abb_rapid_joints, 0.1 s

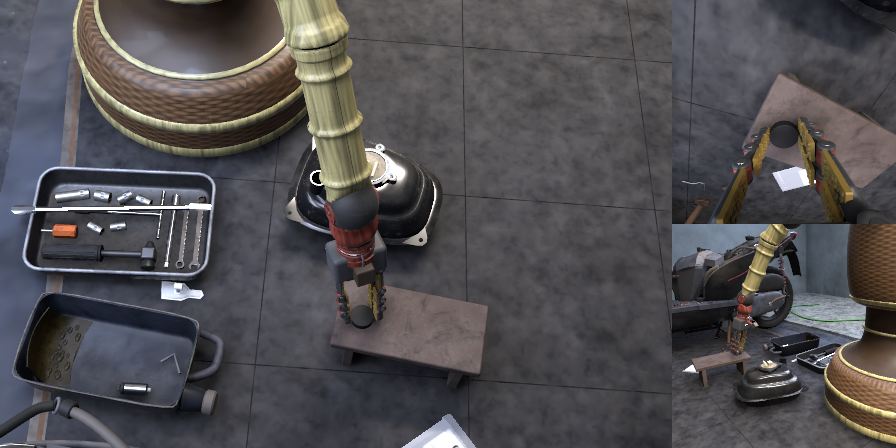R joints -31 118 -12 45 1 15 8, 641 364 135, 21 13 -97, -38 92 4, 41. Torso joints 22. Camera 1262 286 1579, -48 1 -88, -6 100 5
MoveAbsJ [-30.7,117.9,-12.5,45.1,0.9,14.9,7.8], vmax, fine, tool0;
g_MoveTo 41.0;
Set_torso [21.7];

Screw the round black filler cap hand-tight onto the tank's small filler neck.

MoveAbsJ [-30.8,111.7,-11.2,53.7,0.9,11.3,7.8], vmax, fine, tool0;
g_MoveTo 36.3;
